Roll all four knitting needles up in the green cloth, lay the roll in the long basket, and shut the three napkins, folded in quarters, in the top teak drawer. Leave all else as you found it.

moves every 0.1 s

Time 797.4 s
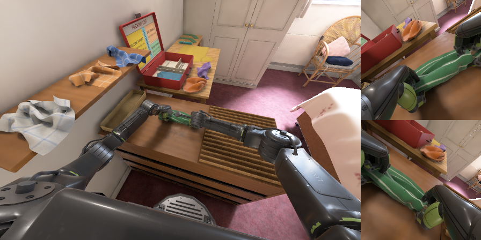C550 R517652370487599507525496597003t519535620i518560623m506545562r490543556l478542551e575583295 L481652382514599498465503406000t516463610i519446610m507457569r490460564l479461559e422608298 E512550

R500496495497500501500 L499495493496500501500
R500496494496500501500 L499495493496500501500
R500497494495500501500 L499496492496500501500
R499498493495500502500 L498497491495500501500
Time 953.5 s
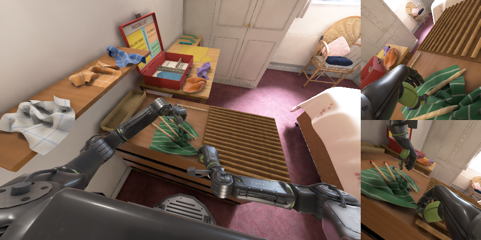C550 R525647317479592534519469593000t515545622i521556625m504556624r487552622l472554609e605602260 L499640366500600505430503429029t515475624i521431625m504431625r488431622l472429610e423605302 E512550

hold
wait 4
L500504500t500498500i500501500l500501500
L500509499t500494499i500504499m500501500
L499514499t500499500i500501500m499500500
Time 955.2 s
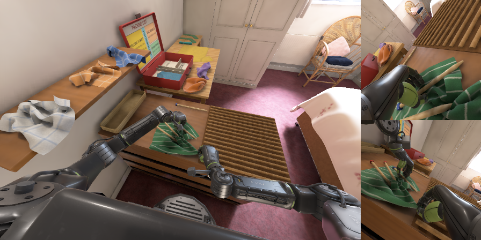C550 R525647317479592534519469593000t515545622i521556625m504556624r487552622l472554609e605602260 L499652366500600505430503429026t515473625i521433625m504433625r488432622l472429610e424608299 E512550

Lt500498500m500501500r500501500l500502500
Lt500494500i500503501m500505500r500505500l500505500
Lr500505500l500506500
Lt500495500i500505500m500505500r500505500l500506499
Lt500495500i500507500m500505500r500505500l500507499
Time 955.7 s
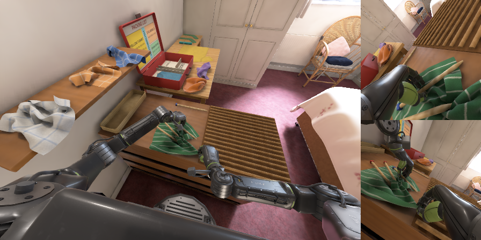C550 R525647317479592534519469593000t515545622i521556625m504556624r487552622l472554609e605602260 L499652366500600505430503429015t515468625i521436626m504438625r488437622l472436609e424608299 E512550

Lt500495500i500506500m500505500r500505500l500506500
Lt500495500i500506500m500505500r500505500l501505500
Lt500498499i500503499m500501499r500507500l501505500
Lt500493498i500506498m500503499r500507500l500505500
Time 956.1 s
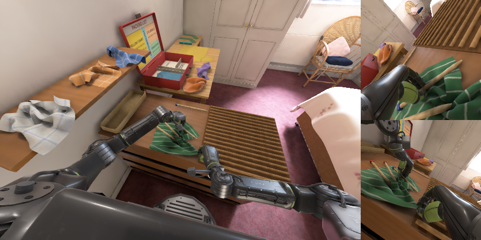C550 R525647317479592534519469593000t515545622i521556625m504556624r487552622l472554609e605602260 L499652366500600505430503429009t515465625i521441626m504442626r488444622l473443609e424608299 E512550

Lt501487496i499508497m501504498l500504500
Lt501485496i499508498m501504499r500503499
Lr500503498
hold
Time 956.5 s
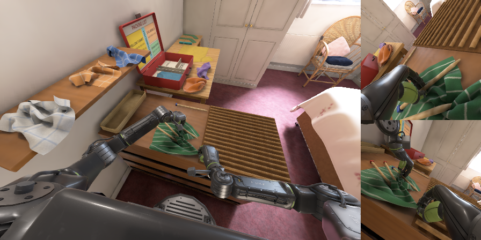C550 R525647317479592534519469593000t515545622i521556625m504556624r487552622l472554609e605602260 L499652366500600505430503429007t515464625i521442626m504443625r487447622l472447609e424608299 E512550

Lt501486495i500509497
Lm500504498l500501500
hold
hold
L500499500
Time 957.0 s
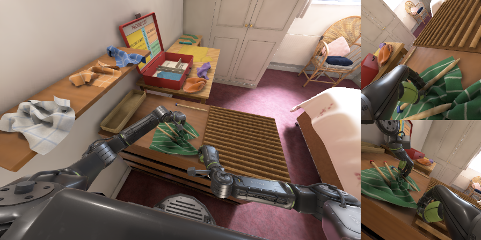C550 R525647317479592534519469593000t515545622i521556625m504556624r487552622l472554609e605602260 L499652366500600505430503429006t516464625i521442626m504444625r487448621l472448609e424608299 E512550

L500496501
L500492502
L500488503
L500487504
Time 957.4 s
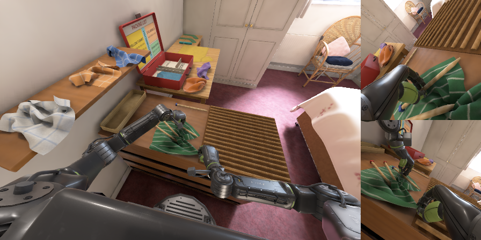C550 R525647317479592534519469593000t515545622i521556625m504556624r487552622l472554609e605602260 L499650367500600505430503429006t516464625i522442626m504444625r487449621l472448609e424607300 E512550

L500487504
L500487504
L500489503
L500491502
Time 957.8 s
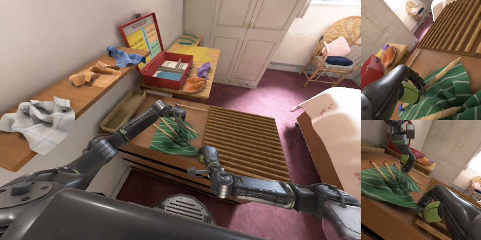C550 R525647317479592534519469593000t515545622i521556625m504556624r487552622l472554609e605602260 L499645369500600505430503429006t516464625i522442626m504444625r487449621l472448609e424605302 E512550

L500495501
L500497500
hold
hold
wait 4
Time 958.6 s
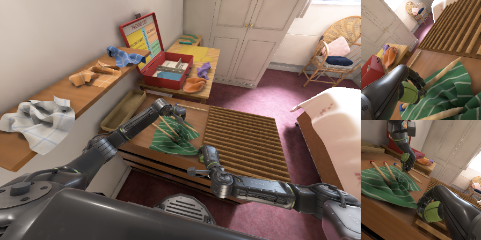C550 R525647317479592534519469593000t515545622i521556625m504556624r487552622l472554609e605602260 L499644370500600505430503429006t516464625i522442626m504444625r487449621l472448609e424605302 E512550

L503499508501496499500
L507500517502491498500
L510499523503488497500
L512499526503486497500
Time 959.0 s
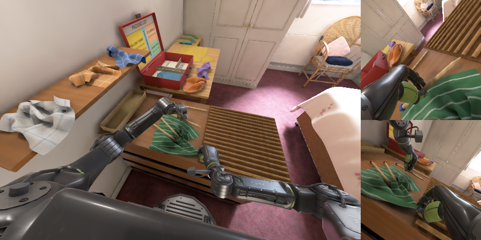C550 R525647317479592534519469593000t515545622i521556625m504556624r487552622l472554609e605602260 L503644378502600508440508420006t516464625i522442626m504444625r487449621l472448609e430606304 E512550

L512500529504485496500
L513500530504485496500e527497508
L512499530504486497500e528494509
L511499528504487497500e528493508
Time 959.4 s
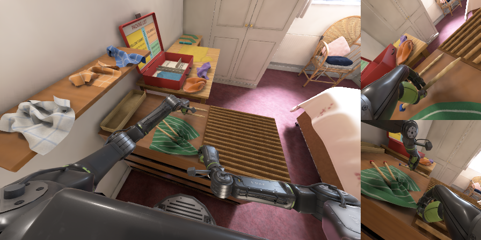C550 R525647317479592534519469593000t515545622i521556625m504556624r487552622l472554609e605602260 L508644391505599513459514410006t516464625i522442626m504444625r487449621l472448609e442604307 E512550

L509500523503490498500
L507501519502494499500
L505504514502497499500
L503506511
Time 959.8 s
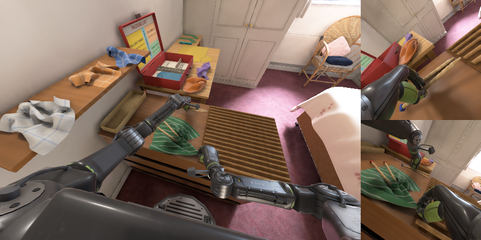C550 R525647317479592534519469593000t515545622i521556625m504556624r487552622l472554609e605602259 L511646398506599516467517407006t516464625i522442626m504444625r487449621l472448609e451601310 E512550

L502509508
L502511507500500500500
L502511505
L501508503l500499500
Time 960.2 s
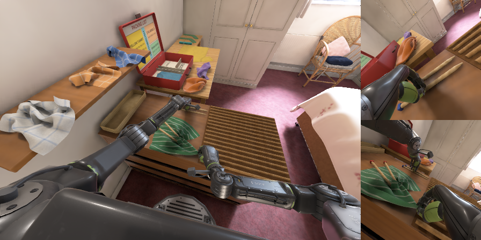C550 R525647317479592534519469593000t515545622i521556625m504556624r487552622l472554609e605602259 L512651402506599516467517407000t515456622i521447625m504446624r487449621l472448609e455599311 E512550

L499505501t501495499i499503499
Lt501498500i500502500m500500501r500499501
Ll500501500
Li500503499
Lr500501500
Lt501500500i499501499m500499500r500499500l500498500
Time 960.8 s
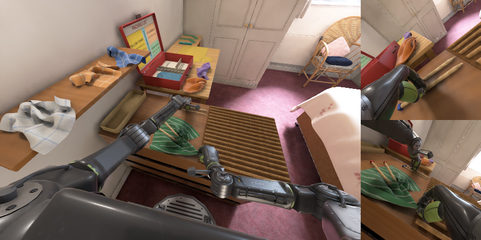C550 R525647317479592534519469593000t515545622i521556625m504556624r487552622l472554609e605602260 L513651403506598517467518407000t515457623i521446625m504446625r487448622l472448609e456598312 E512550

Lt500506501i500496500m500494500r500493500l500493501
Lt500513501i500490500m500489500r500489500l499489500
Lt500515501i500489500m500489500r500487500l500488500
Lt500513501i500490500l500493500
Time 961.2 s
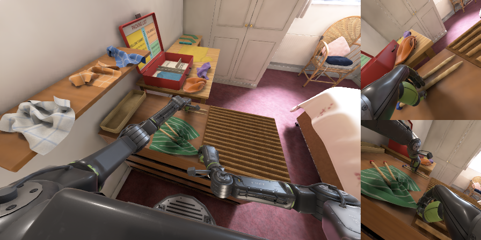C550 R525647317479592534519469593000t515545622i521556625m504556624r487552622l472554609e605602260 L512652403506599516467517407015t515467624i521438625m504436625r487438621l472437609e456599311 E512550

Lt500507501i500496501m500498501l501494500
hold
Li500501500
Ll500499500
hold
Lt500503501
hold
Lt500503500
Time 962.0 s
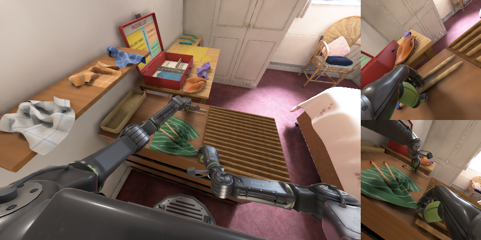C550 R525647317479592534519469593000t515545622i521556625m504556624r487552622l472554609e605602260 L512652402506599516467517407024t515473624i521434625m504434626r487433622l473431609e456599311 E512550

hold
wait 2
L500494499
L499489498t499502501
L499485498t500500501
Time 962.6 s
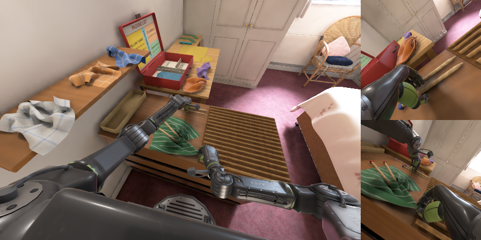C550 R525647317479592534519469593000t515545622i521556625m504556624r487552622l472554609e605602259 L512650402506599516467517407026t515475624i521434625m504434626r487433622l473431609e455599311 E512550

L499485497t500498500
L499486497
L498490496
L496494494499501500500
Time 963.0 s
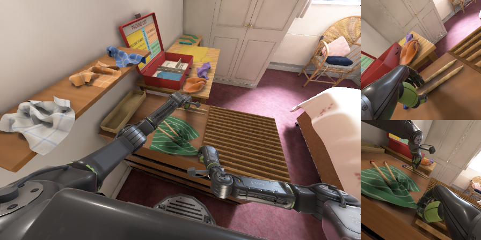C550 R525647317479592534519469593000t515545622i521556625m504556624r487552622l472554609e605602259 L512645401506599516467517407024t515473625i521434625m504434626r487433622l473431609e453599311 E512550

L492497490499504501500i500499500m500499500r500499500l500499500
L487498485498507502500
L482499480496509503500
L477499477494511503500
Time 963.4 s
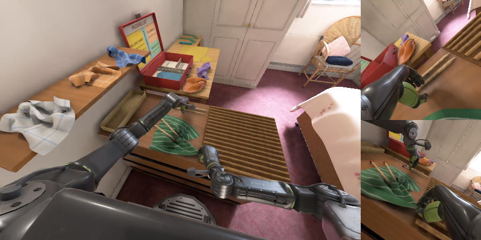C550 R525647317479592534519469593000t515545622i521556625m504556624r487552622l472554609e605602259 L506644395504599512458513410025t515473625i521433625m504433626r487432622l473431609e445602309 E512550

L474500474494513503500t500501500m500499500
L472499472493514504500
L471499471493515504500i500499500r500499500l500499500
L471499471493516504500
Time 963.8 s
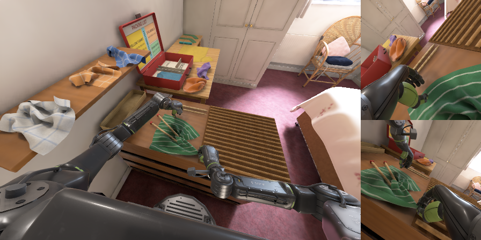C550 R525647317479592534519469593000t515545622i521556625m504556624r487552622l472554609e605602259 L493645381499600502438501422026t515474625i521433625m504432626r487432622l472430609e430603306 E512550

L472499472493515504500
L475499475493513504500e473492496
L478499478494512504500t500501500
L482498482495510503500
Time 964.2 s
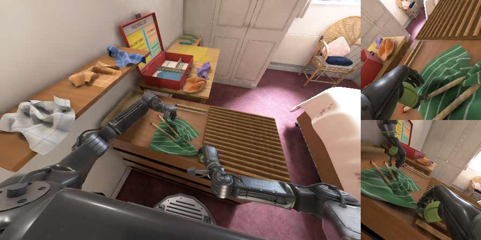C550 R525647317479592534519469593000t515545622i521556625m504556624r487552622l472554609e605602260 L482645371493600494424490436027t515474625i521432625m504432626r487431622l472430609e418600304 E512550

L487499486496507502500
L493499492
L498499497499501500500
hold
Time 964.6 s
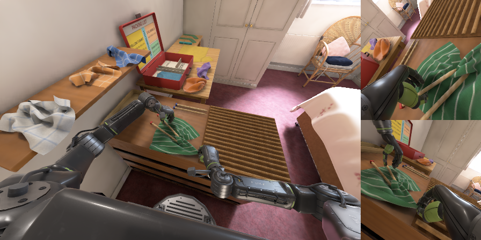C550 R525647317479592534519469593000t515545622i521556625m504556624r487552622l472554609e605602260 L480645368491599491421488439027t515475625i521432625m504432626r487431622l472430609e415599303 E512550

hold
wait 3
L500499499
L500503499
L500508499t500499500
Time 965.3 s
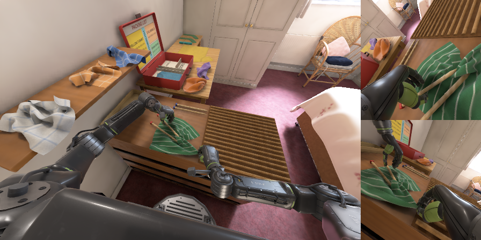C550 R525647317479592534519469593000t515545622i521556625m504556624r487552622l472554609e605602260 L480645368491599491421488439027t515475625i521432625m504432626r487431622l472430609e415599303 E512550

L501512500
L501514500i500501500r500501500
L501512499
L500509499
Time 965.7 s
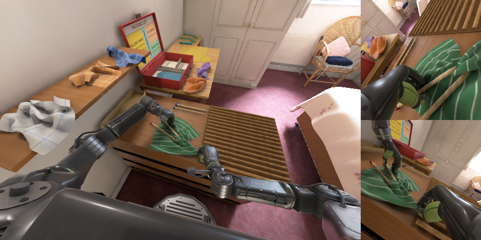C550 R525647317479592534519469593000t515545622i521556625m504556624r487552622l472554609e605602260 L480651368491599491421487439026t515474624i521433625m504432626r487432622l472430609e416601302 E512550

L500504500
hold
Li500499500
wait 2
Lt500495500i500504500m500505500r500505500l500505500
hold
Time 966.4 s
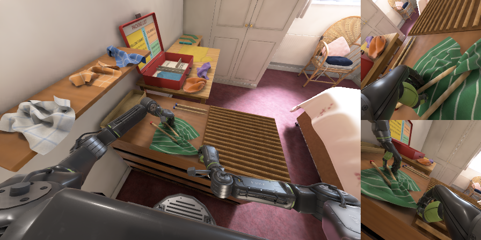C550 R525647317479592534519469593000t515545622i521556625m504556624r487552622l472554609e605602260 L480652368491599491421488439025t515474625i521433625m504433625r487433622l472430609e416601302 E512550

Lt500495500i500505500m500505500r500505500l500505500
Lt500495500i500505500m500505500r500505500l500506500
Lt500495500i500505500m500505500r500505500l500506500
Lt500495500i500505500m500505500r500505500l500506500
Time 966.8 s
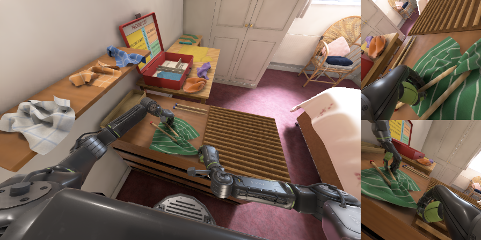C550 R525647317479592534519469593000t515545622i521556625m504556624r487552622l472554609e605602260 L480652368491599491421488439010t515466625i521440625m504441626r487441622l472439609e416601302 E512550

Lt500499500i500505500m500505500r500505500l500506500
Lt500495498i500503499m500502499r500506500l500505500
Lt501489497i500505498m500503498r500505500l501504500
Lt501484495i499507497m500504498r501502499
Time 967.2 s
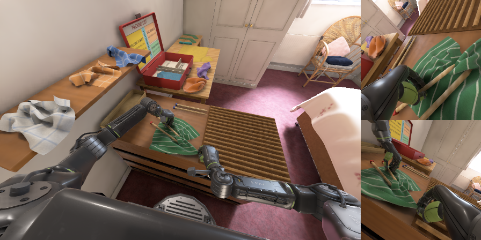C550 R525647317479592534519469593000t515545622i521556625m504556624r487552622l472554609e605602260 L480652368491599491421488439008t515466625i521442625m504443625r487446622l472446610e416601302 E512550

Lr501503499l500502500
hold
Li500507498r500502499
Lr500502499
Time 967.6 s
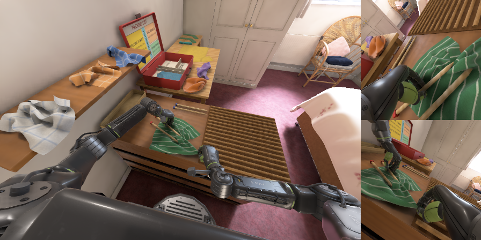C550 R525647317479592534519469593000t515545622i521556625m504556624r487552622l472554609e605602260 L480652368491599491421488439007t516465625i521442626m504444625r487447622l472447610e416601302 E512550

hold
hold
L499498501
L498496503
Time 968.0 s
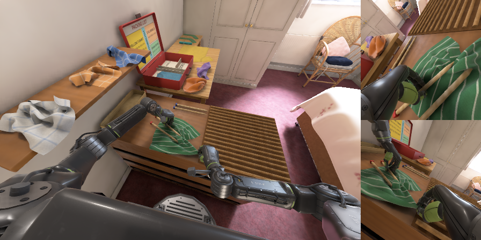C550 R525647317479592534519469593000t515545622i521556625m504556624r487552622l472554609e605602260 L480652369491599491421488439007t516465625i521442626m504444625r487447622l472447610e416601302 E512550

L496495504
L496494505
L495494506
L495493507
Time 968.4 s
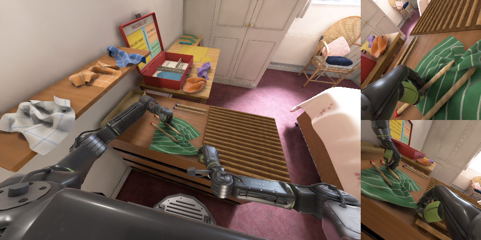C550 R525647317479592534519469593000t515545622i521556625m504556624r487552622l472554609e605602260 L478650371491599491421488439007t516465625i521442626m504444625r487447622l472447610e416600303 E512550

L495493509501498500500
L495492511501497499500
L495492512502495498500
L494492513502494498500
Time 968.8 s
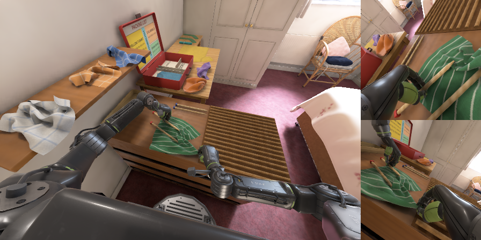C550 R525647317479592534519469593000t515545622i521556625m504556624r487552622l472554609e605602260 L476648376493599492424490436007t516465625i521442626m504444625r487447622l472447610e417599304 E512550

L494493511502494498500
L496493509502495498500
L498496504501497499500
hold
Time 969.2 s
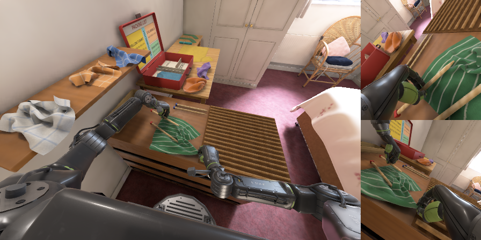C550 R525647317479592534519469593000t515545622i521556625m504556624r487552622l472554609e605602260 L474646380496600494429493430007t516465625i521442626m504444625r487447622l472447610e417598305 E512550

hold
hold
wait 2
L499499501501499500500
L496498508503497499500
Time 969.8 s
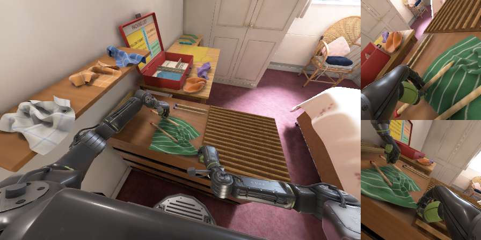C550 R525647317479592534519469593000t515545622i521556625m504556624r487552622l472554609e605602260 L474646381497600495429494429007t516465625i521442626m504444625r487447622l472447610e417598305 E512550

L493498515506494497500
L490498521508491495500
L487498525510489494500
L486499528511488493500
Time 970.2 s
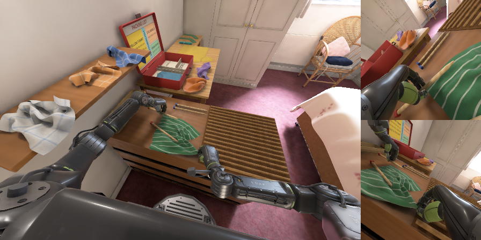C550 R525647317479592534519469593000t515545622i521556625m504556624r487552622l472554609e605602260 L470645390503600505438506421007t516465624i521442626m504444625r487447622l472447610e416599303 E512550

L486498530512488493500
L486498531512488493500
L487499530512489494500
L489499529511490494500
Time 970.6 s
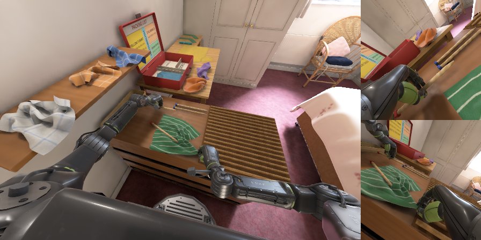C550 R525647317479592534519469593000t515545622i521556625m504556624r487552622l472554609e605602260 L463645406512596525456528414007t516465624i521442626m504444625r487447622l472447610e419601303 E512550

L490498528509491495500
L493498524507493497500
L495498521505495498500
L497501517
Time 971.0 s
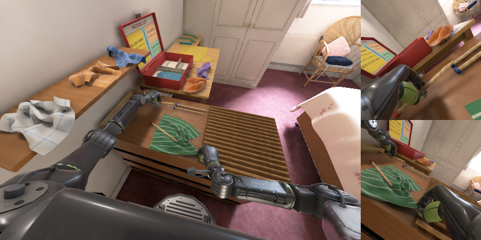C550 R525647317479592534519469593000t515545622i521556625m504556624r487552622l472554609e605602259 L460645417514593534466537414007t516465624i521442626m504444625r487447622l472447610e425600307 E512550

L499504515
L500508513
L500510512
L499510509
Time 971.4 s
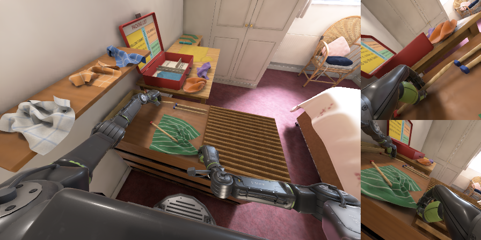C550 R525647317479592534519469593000t515545622i521556625m504556624r487552622l472554609e605602259 L460649422514593535466537414007t516465624i521442626m504444625r487447622l472447610e433594313 E512550

L500508506
L501504502
hold
hold
hold
